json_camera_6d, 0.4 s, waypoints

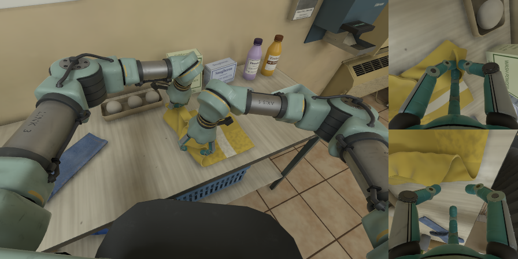R 2 53 604, -22 52 82, -12 82 -56, 55, tips 0 -36 147, 31 18 147, -30 17 147. L -83 -99 733, -27 37 89, -47 -86 21, 6, tips 0 19 143, 5 3 146, -9 0 146. Base. Head 5 50. Camera 1451, 0 -64 -77
{"right": {"position": [0.002, 0.053, 0.604], "rotation": [0.968, 0.220, 0.118, -0.119, 0.822, -0.556], "gripper": 0.055, "thumb": [0.000, -0.036, 0.147], "index": [0.031, 0.018, 0.147], "middle": [-0.030, 0.017, 0.147]}, "left": {"position": [-0.083, -0.099, 0.733], "rotation": [-0.839, 0.367, -0.403, -0.474, -0.856, 0.208], "gripper": 0.006, "thumb": [0.000, 0.019, 0.143], "index": [0.005, 0.003, 0.146], "middle": [-0.009, 0.000, 0.146]}, "base": [0.000, 0.000, 0.000], "head": [0.086, 0.873]}

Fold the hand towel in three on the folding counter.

{"right": {"position": [-0.006, 0.048, 0.607], "rotation": [0.976, -0.099, 0.195, 0.183, 0.856, -0.483], "gripper": 0.056, "thumb": [0.000, -0.036, 0.147], "index": [0.031, 0.018, 0.147], "middle": [-0.031, 0.018, 0.147]}, "left": {"position": [-0.083, -0.099, 0.733], "rotation": [-0.838, 0.368, -0.402, -0.475, -0.855, 0.207], "gripper": 0.031, "thumb": [0.000, -0.002, 0.132], "index": [-0.032, 0.018, 0.111], "middle": [0.027, 0.016, 0.114]}, "base": [0.000, 0.000, 0.000], "head": [0.086, 0.873]}
